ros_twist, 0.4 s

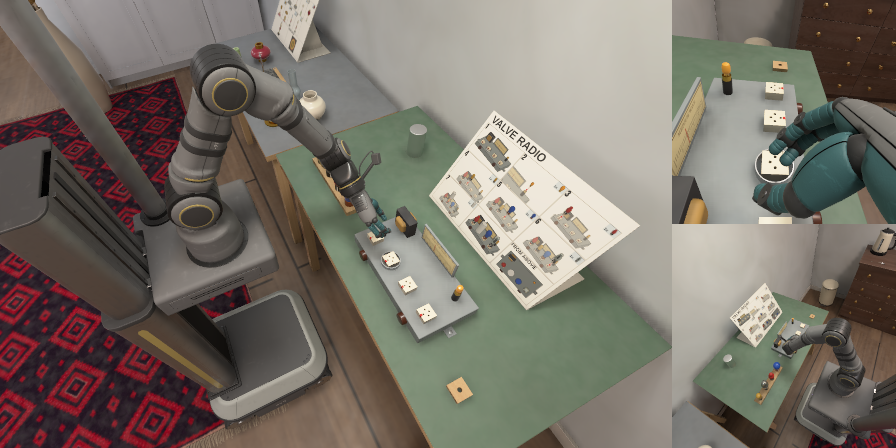R 470 -130 131, 54 -17 -82, -40 -92 -7, 26, tips 12 20 104, 20 59 105, 6 59 105. Base. Camera 175 -557 835, 21 55 -81, 90 -42 -5

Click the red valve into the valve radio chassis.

twist: {linear: {x: -0.012, y: -0.006, z: 0.003}, angular: {x: 0.01, y: -0.01, z: 0.00}}
gripper: {position: 0.026}
thumb: {thumb_x: 0.000, thumb_y: 0.000, thumb_z: 0.000}
index: {index_x: 0.000, index_y: 0.000, index_z: 0.000}
middle: {middle_x: 0.000, middle_y: 0.000, middle_z: 0.000}
cmd_vel: {linear: {x: -0.071, y: 0.247}, angular: {z: -0.014}}
